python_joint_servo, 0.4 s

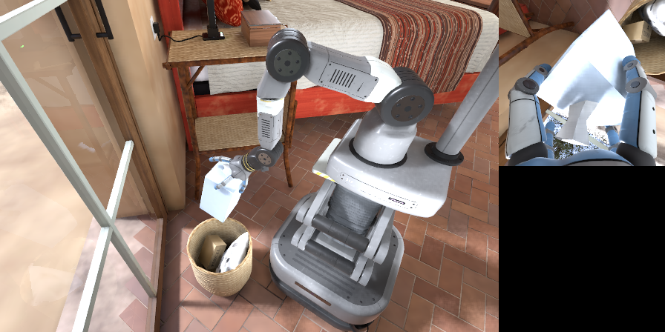R joints 61 65 117 21 -45 -89, 180 -407 529, 8 -68 -73, 99 12 0, 108, tips 0 -62 124, 76 0 121, 0 60 124, -76 0 121. Torso joints 14. Camera 660 28 1171, -60 -42 -68, -57 82 0
arm.servo_j([1.061, 1.140, 2.035, 0.373, -0.783, -1.554])
arm.gripper.move(0.108)
arm.move_thumb(0.000, -0.062, 0.124)
arm.move_index(0.076, 0.000, 0.121)
arm.move_middle(0.000, 0.060, 0.124)
arm.move_ring(-0.076, 0.000, 0.121)
torso.move(0.014)

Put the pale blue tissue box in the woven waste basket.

arm.servo_j([0.833, 1.176, 2.024, 0.475, -0.792, -1.532])
arm.gripper.move(0.094)
arm.move_thumb(0.000, -0.048, 0.125)
arm.move_middle(0.000, 0.040, 0.125)
